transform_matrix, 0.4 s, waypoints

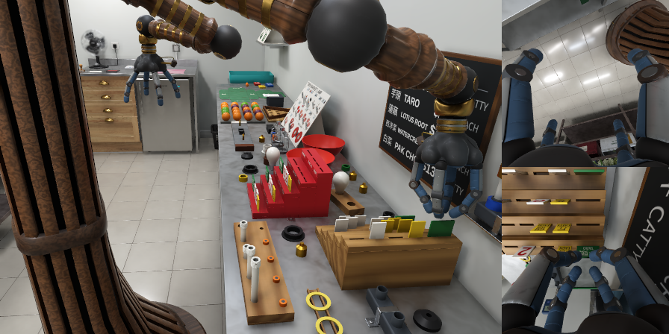R 664 -610 200, -9 -19 -98, 35 -92 15, 28, tips 0 -23 179, 24 0 179, 0 25 179, -24 0 179. L 299 503 278, 0 0 -100, 0 -100 0, 195, tips 0 110 179, 110 0 179, 0 -110 179, -110 0 179. Base. Camera -86 -1006 602, 46 79 -39, 87 -50 2
right matrix: 0.931 0.355 -0.085 0.664 0.335 -0.923 -0.187 -0.610 -0.145 0.146 -0.979 0.200; gripper: 0.028; thumb: 0.000 -0.023 0.179; index: 0.024 0.000 0.179; middle: 0.000 0.025 0.179; ring: -0.024 0.000 0.179
left matrix: 1.000 0.000 -0.002 0.299 0.000 -1.000 0.002 0.503 -0.002 -0.002 -1.000 0.278; gripper: 0.195; thumb: 0.000 0.110 0.179; index: 0.110 0.000 0.179; middle: 0.000 -0.110 0.179; ring: -0.110 0.000 0.179
base: 0.000 0.000 0.000

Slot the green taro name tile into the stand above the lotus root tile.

right matrix: 0.933 0.353 -0.071 0.663 0.339 -0.927 -0.159 -0.611 -0.122 0.125 -0.985 0.164; gripper: 0.015; thumb: 0.000 -0.015 0.179; index: 0.015 0.000 0.179; middle: 0.000 0.018 0.179; ring: -0.017 0.000 0.179
left matrix: 1.000 0.000 -0.001 0.299 0.000 -1.000 0.001 0.503 -0.001 -0.001 -1.000 0.278
